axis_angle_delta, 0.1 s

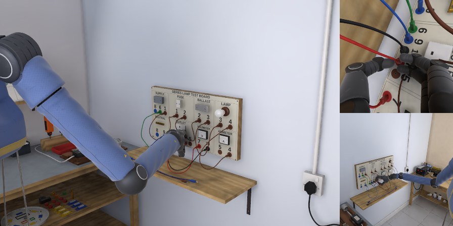R 991 -523 930, 90 5 -44, 43 14 89, 8, tips 0 -16 158, 15 16 160, -15 12 159. Base. Camera -832 -1059 1577, 92 31 -24, 32 -95 -1

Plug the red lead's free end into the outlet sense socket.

position: -1.4 -0.6 1.1; rotation: 0.09 0.87 0.48 0.1; gripper: 1.5; thumb: 0.0 -0.4 0.1; index: 0.0 0.2 0.0; middle: 0.0 0.5 0.1
